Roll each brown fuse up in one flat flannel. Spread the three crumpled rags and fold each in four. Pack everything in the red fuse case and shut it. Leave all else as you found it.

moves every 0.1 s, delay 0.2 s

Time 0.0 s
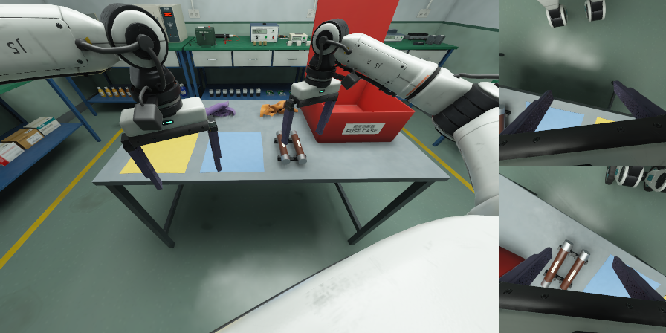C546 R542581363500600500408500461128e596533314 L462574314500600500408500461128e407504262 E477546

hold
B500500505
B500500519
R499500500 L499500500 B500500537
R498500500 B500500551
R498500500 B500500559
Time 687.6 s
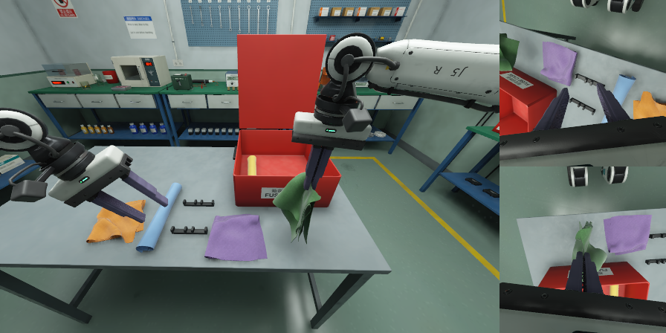C536 R535567324498600502404498527003e598507280 L439582318545588516421548461059e364528248 E500536

R502486501500511501500 L525494501495489488500e500498500
R502485500501511501500 L525493501494489487500
R502485500501511501500 L525493501493490487500
R502485500500511501500 L525494500493490487496
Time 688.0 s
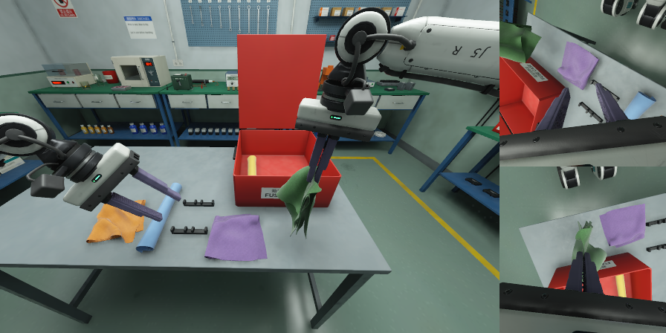C536 R536561324497600503409496542003e598505278 L450579319558580518438557445055e365528248 E500536

R502484500500511501500 L525493501493490487500
R501484500501511502500 L525493501492491487500
R502484500501511502500 L526493501491491486500
R502485500500511501500 L526493501491491486496
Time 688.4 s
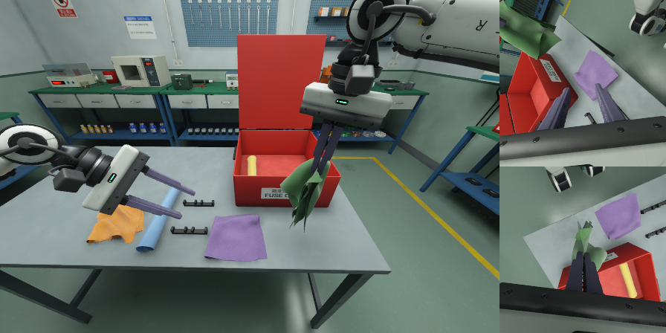C536 R537554324495600504418494557003e599502277 L461576319570569519459560431051e365530250 E500536

R502485500500511501500 L525493501491491487500
R501485500500511501500 L525493500491492487500
R502485500500511502500 L525493500491492487500
R502485500500511502500 L524493501491493487496e504500508
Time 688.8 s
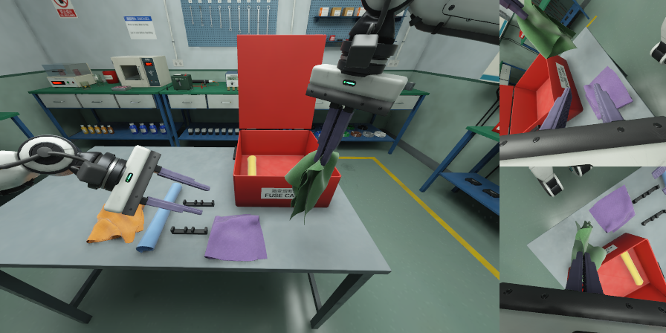C536 R537547324494600506429492570003e598499275 L473573319580557520482554418047e366531253 E500536

R502485500500511502500e499491494 L524493501491493487500e504502509
R502486500500510501500 L524493501490494487500e504507510
R501486500501510501500 L523494500490495488500e505507511
R501487500500510502500 L522495501491495488496e506508511
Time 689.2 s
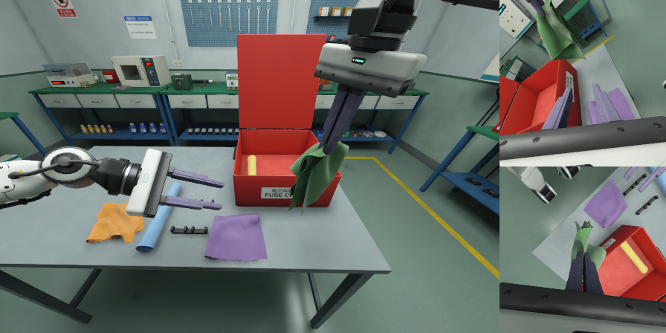C536 R538540324492599507442490581003e598495273 L483570320587543522501543410043e368533257 E500536

R502487500500509502500 L521494501491495488500
R502488500500508501500 L520494501491496489497
R501488500500508501500 L519494500491496490500
R501489500500508501500 L518495500492497490500
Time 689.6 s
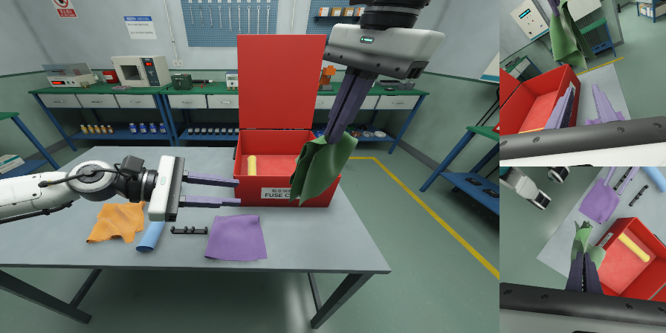C536 R539535324491599509454488588003e597493271 L493568320593530523514528405036e371536262 E500536

R501490500500508501500 L517495500492497490500
R501490500500507501500 L516496501493497491496
R501491500500506501500 L515496500494498492500
R501492500500506501500 L513496500494499493500
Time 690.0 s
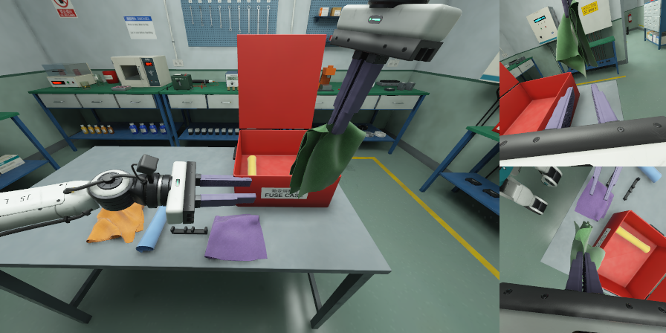C536 R539530324491599510465488593003e596491270 L501565320595520524522513403032e374543266 E500536

R501493500500505501500 L511496500494499493500
R501494500500504501500 L509497501495499494500
R500497500500503501500 L505499501497499497500
R500499500 L502500500499499499497
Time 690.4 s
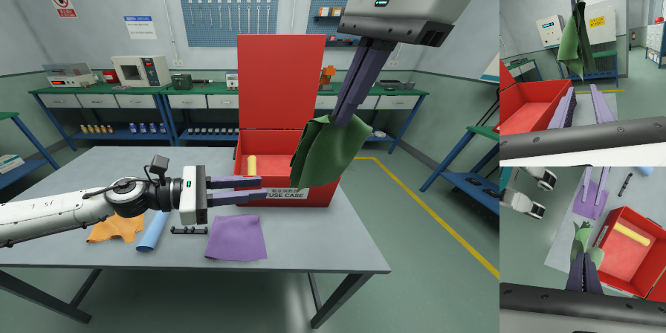C536 R540526324490599510473487595003e596490269 L506564320596512524524502403032e376549269 E500536

L500500499500500500497
L500500500501500500497
hold
L500500500500500500500
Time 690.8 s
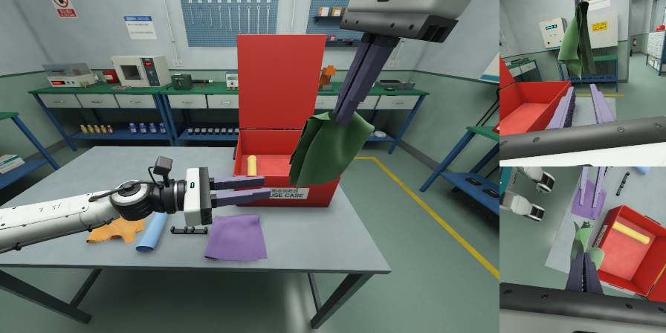C536 R540526324490599511475487596003e596490269 L507564320596510525525500403029e376550269 E500536

hold
hold
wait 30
L505500502
L510501504
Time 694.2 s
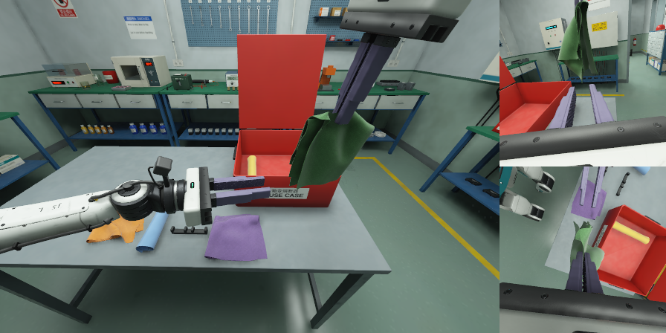C536 R540526324490599511475487596003e596490269 L507564321596510525525500403029e376550269 E500536

L514501505
L515501505
L515500506
L515501506
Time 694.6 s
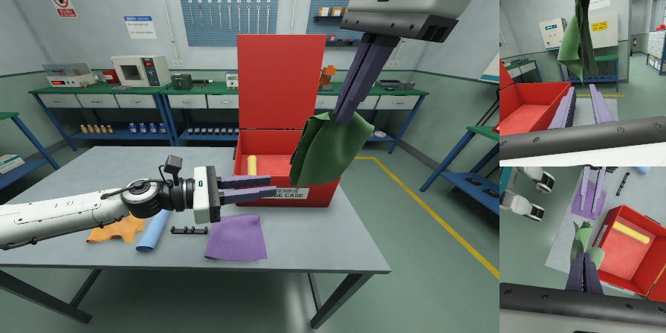C536 R540526324490599511475487596003e596490269 L513564322596510525525500403029e381550274 E500536

L515501505
L515501505
L514501504
L514501504
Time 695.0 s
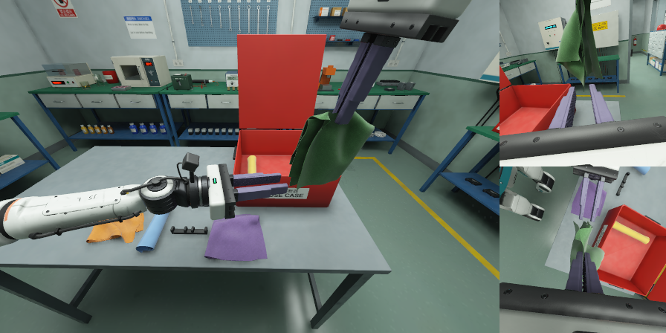C536 R540526324490599511475487596003e596490269 L520564325596510525525500403029e386550279 E500536

L514501504
L513502504
L510502502
L507501501
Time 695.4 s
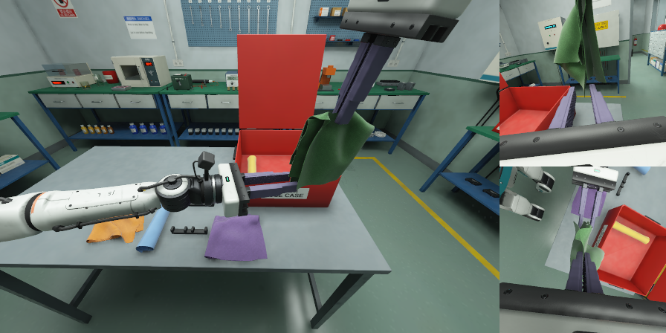C536 R540526324490599511475487596003e596490269 L526565327596510525525500403029e391550283 E500536

L504500501
hold
hold
L500500500500500500483
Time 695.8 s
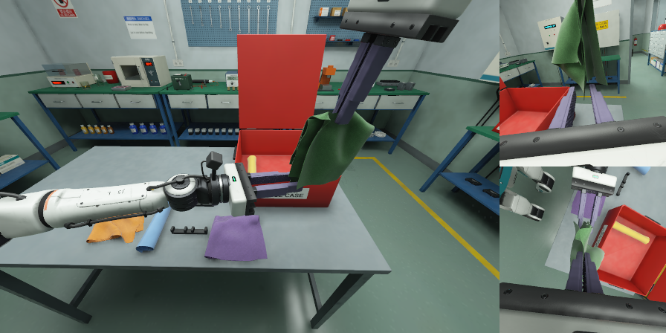C536 R540526324490599511475487596003e596490269 L528565327596510525525500403029e393550284 E500536

hold
hold
hold
L500500500500500500488
hold
